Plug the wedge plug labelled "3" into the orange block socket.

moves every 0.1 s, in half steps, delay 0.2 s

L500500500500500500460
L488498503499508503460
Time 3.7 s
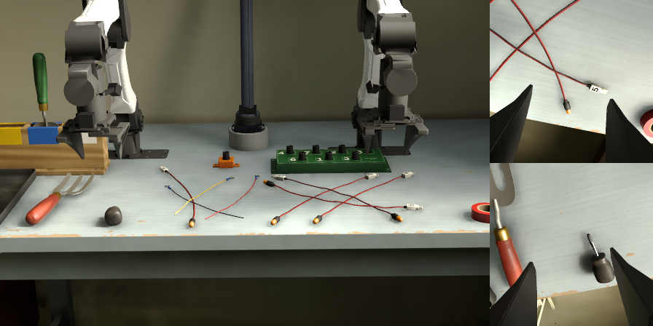C519 R424634652501600502600499498075 L571634649499600502600501498075

L468494509497518507461
L445492518495532510500
L426490525494544513500
L414492528492552514500
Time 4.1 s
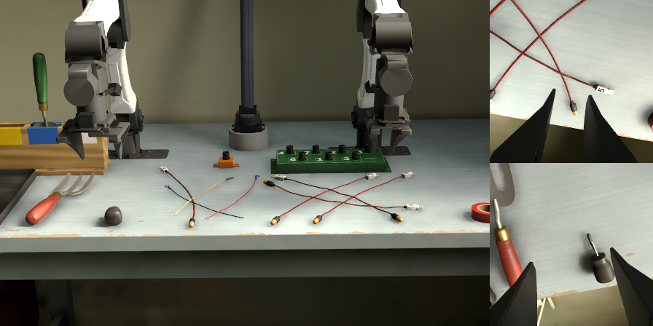C519 R424634652501600502600499498075 L566634651496600502599504487031

L405494529493556516500
L401498534495558518500
L397498536495560518500
L395502540495560518500
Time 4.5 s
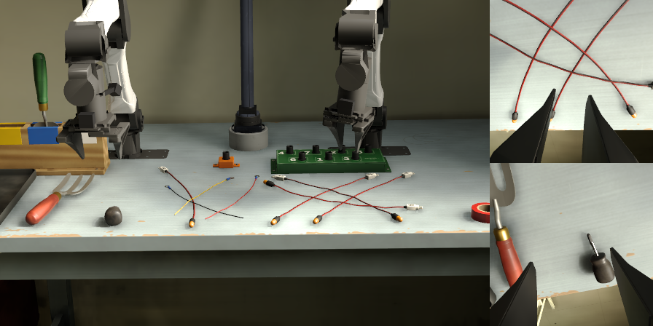C519 R424634652501600502600499498075 L549634656487599502587512452031

L394506538496560517500
L394506538496560517500
L392504535495560518500
L390508531494558520500
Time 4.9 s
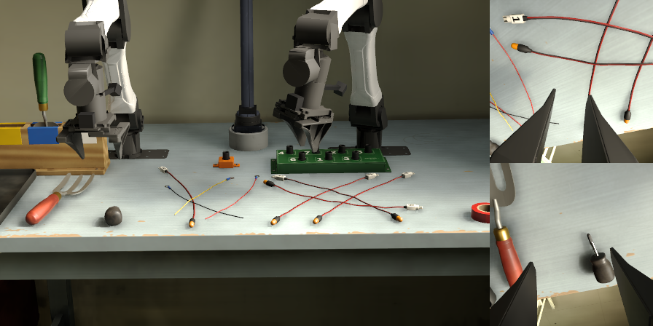C519 R424634652501600502600499498075 L529634664479598507559518421031

L386510533494558520500
L389510537496558519500
L390510539496558519500
L391510540495558522500
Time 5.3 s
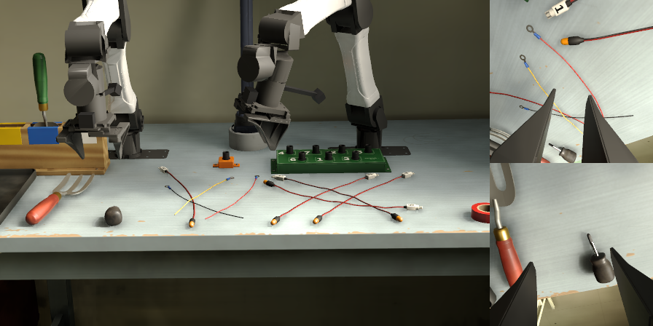C519 R424634652501600502600499498075 L509636672472595514522520404031

L390512543495558522500
L387516545496560524500
L388522547498558523500
L395524551498558520500
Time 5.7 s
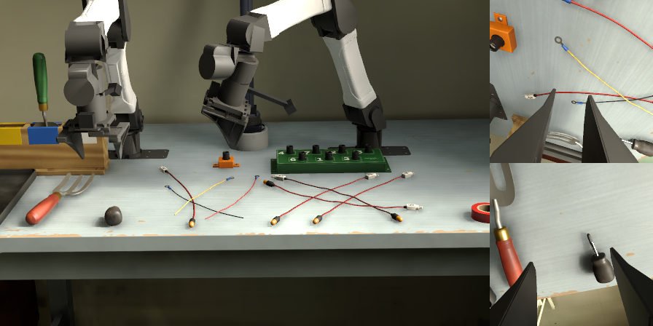C519 R424634652501600502600499498075 L489638681466591523481518403031

L402524554500558519500
L404526558501558521500
L404532558502556522500
L409536555503552519500
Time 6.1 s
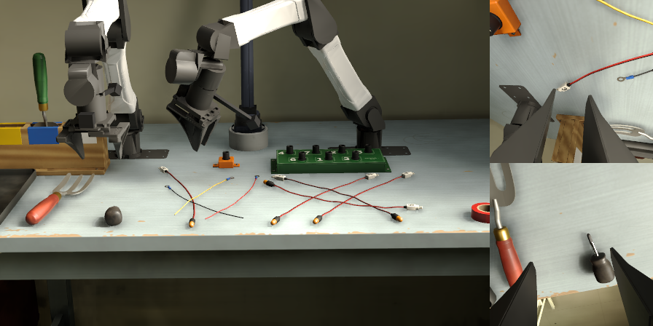C519 R424634652501600502600499498075 L473642689466588534448513415031

L420538550502548518500
L437536542502540515500
L455534533503528512500
L470526524503518508500
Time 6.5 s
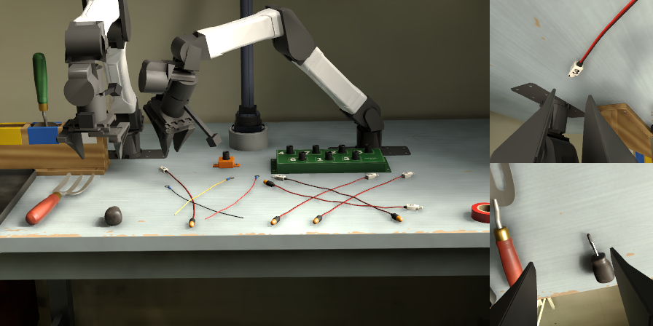C519 R424634652501600502600499498075 L455648699468583546420503440031

hold
hold
L493506504503502501500
hold
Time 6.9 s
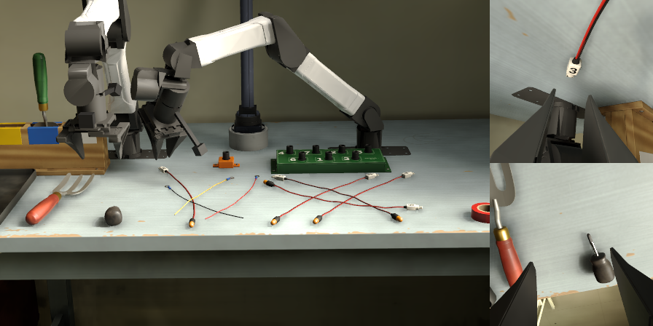C519 R424634652501600502600499498075 L452651702469582548416501446031

hold
L496506505504502502500
L500510500511504507500
L502520499520508513500
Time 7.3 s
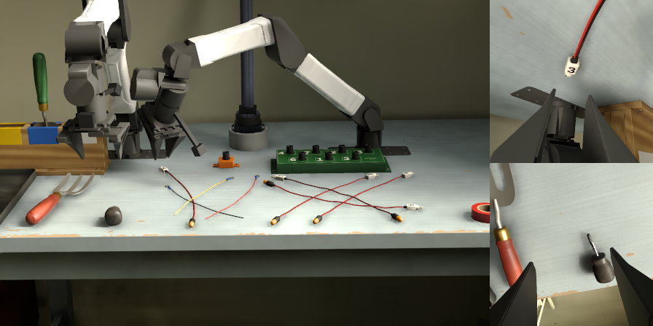C519 R424634652501600502600499498075 L452651701469582548416500445031

L508536497524508511500
L508546497520506509495
L503542498516504507500
L503536501509502504490
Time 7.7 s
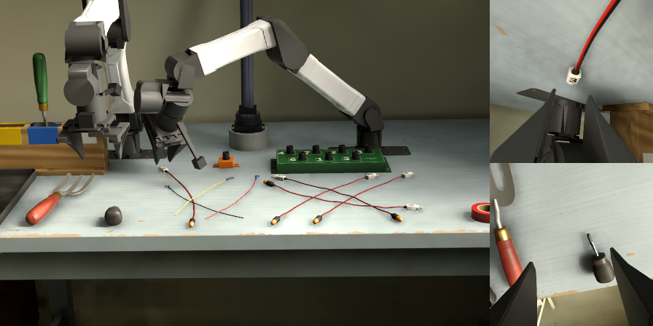C519 R424634652501600502600499498075 L452654701466574559414501449031

L501528502
L502524503
hold
hold
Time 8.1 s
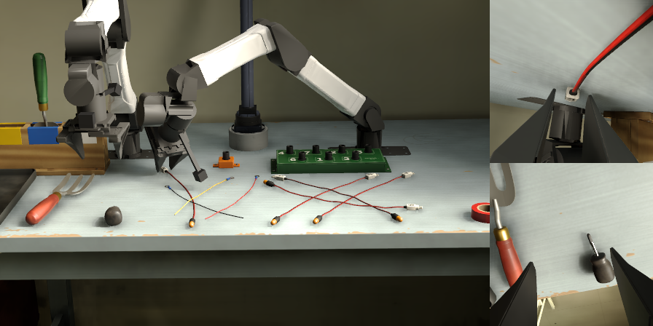C519 R424634652501600502600499498075 L453658701465570562413501450029

hold
L501514502503500498478
hold
hold
hold
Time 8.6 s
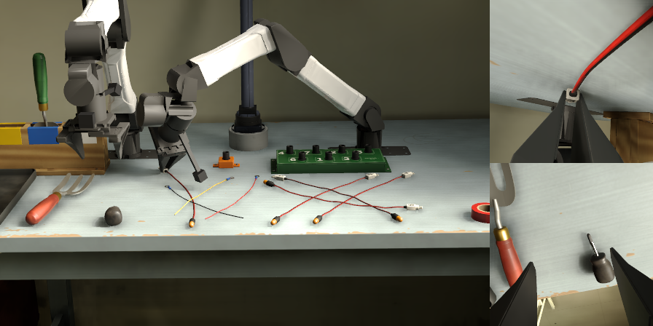C519 R424634652501600502600499498075 L453658701465570562413501450010

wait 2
L507488503506494494500
L514468500510486489500
L529460501515474479500
L535456499514468473500
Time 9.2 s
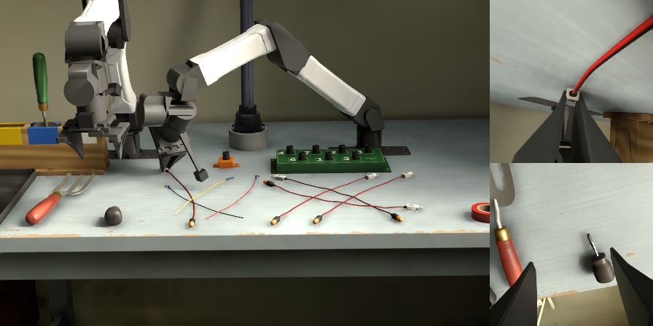C519 R424634652501600502600499498075 L453658701465570562415504448010

L525456498508476483500
hold
L506478499500496500500
hold
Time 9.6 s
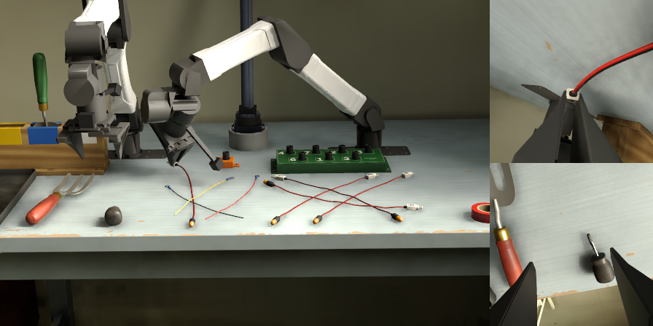C519 R424634652501600502600499498075 L458654702466571562426520436010

L506488499501496497500
L508482495502490492500
L514474491505480485500
L520470494508468476500
